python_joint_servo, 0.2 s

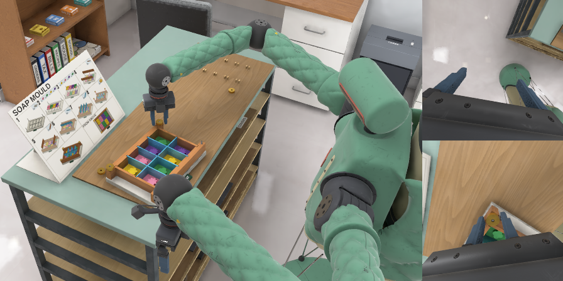R joints 94 38 -90 102 -87 92 -59, 776 -111 85, 1 0 -100, -84 -54 0, 35. L joints 24 116 -8 128 119 -88 31, 467 509 263, 0 0 -100, 0 -100 0, 110. Torso joints 516. Base. Camera 202 1159 1289, 20 -70 -68, -95 -32 5
right.servo_j([1.648, 0.663, -1.572, 1.787, -1.515, 1.598, -1.022])
right.gripper.move(0.035)
left.servo_j([0.415, 2.018, -0.144, 2.235, 2.074, -1.544, 0.533])
left.gripper.move(0.110)
torso.move(0.516)
base.move(0.000, 0.000, 0.000)

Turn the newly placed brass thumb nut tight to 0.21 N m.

right.servo_j([1.635, 0.660, -1.556, 1.782, -1.518, 1.614, -1.520])
